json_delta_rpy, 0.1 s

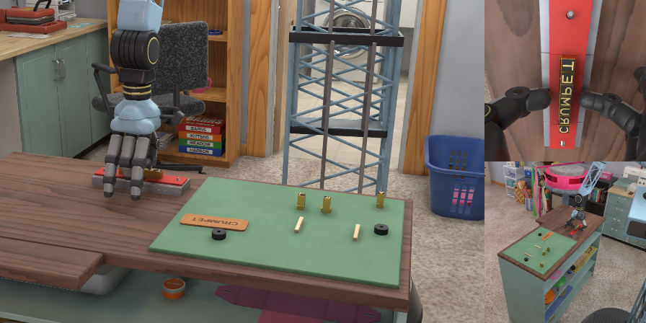R 548 -472 827, 2 1 -100, 98 -17 2, 32, tips 0 -29 158, 30 94 176, 0 27 160, -30 95 176. Camera 1850 -148 1359, -93 -7 -35, -9 100 3

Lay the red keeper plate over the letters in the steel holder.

{"arm": {"grip": 0.25, "thumb": {"thumb_x": 0.0, "thumb_y": -1.2, "thumb_z": -0.1}, "index": {"index_x": 0.0, "index_y": 9.4, "index_z": -4.2}, "middle": {"middle_x": 0.0, "middle_y": 1.4, "middle_z": -0.1}, "ring": {"ring_x": 0.0, "ring_y": 7.7, "ring_z": -3.9}}}
